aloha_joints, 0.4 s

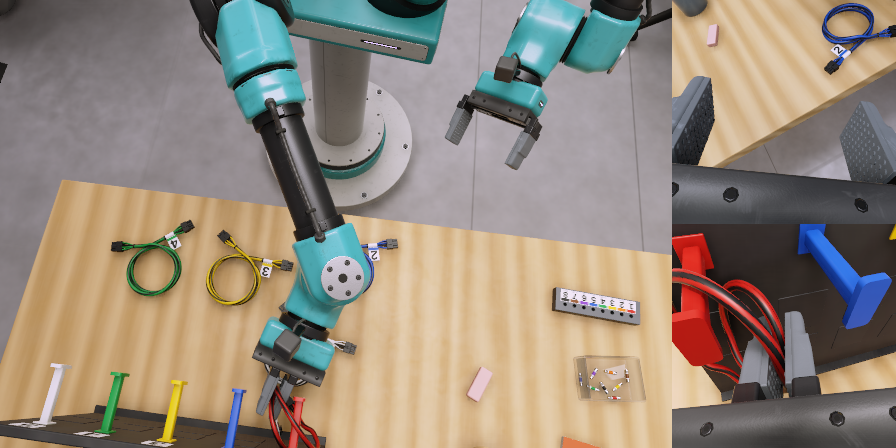R joints -28 75 44 69 -45 94, 896 121 175, 97 -18 -19, -14 -97 19, 7. L joints 33 12 139 126 39 -21, 461 333 188, 87 -22 -45, -40 -83 -38, 94. Camera 861 198 868, -31 -7 -95, -24 97 0
[0.577, 0.215, 2.420, 2.195, 0.686, -0.360, 1.00, -0.491, 1.312, 0.769, 1.199, -0.785, 1.642, 0.07]

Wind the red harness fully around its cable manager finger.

[0.577, 0.215, 2.420, 2.195, 0.686, -0.360, 1.00, -0.511, 1.222, 0.898, 1.178, -0.814, 1.685, 0.05]
